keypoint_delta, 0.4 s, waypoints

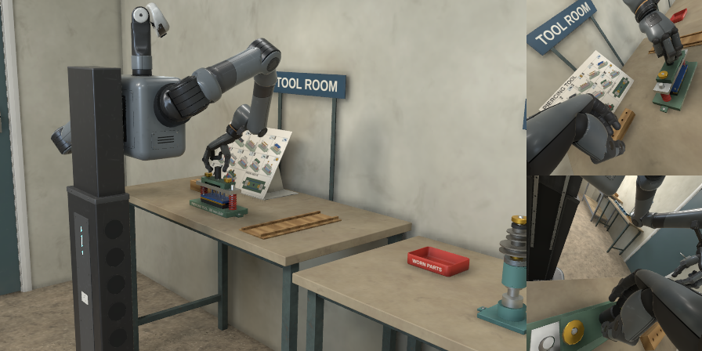R -164 434 2226, 1 100 2, -99 0 14, 36, tips 17 20 123, 26 72 125, 6 73 124, -13 40 67. L -371 377 2446, 0 100 0, -98 0 -21, 18, tips 17 -29 124, 25 -64 125, 6 -64 125, -13 -40 67. Base. Camera 1393, 0 20 98, 100 -1 0

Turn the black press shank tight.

R501499502481501529518501466t500506500i499492500m500494500r500500500 L500500500504500501495500499t500501500i500500500m500500500r500500500 B500500500
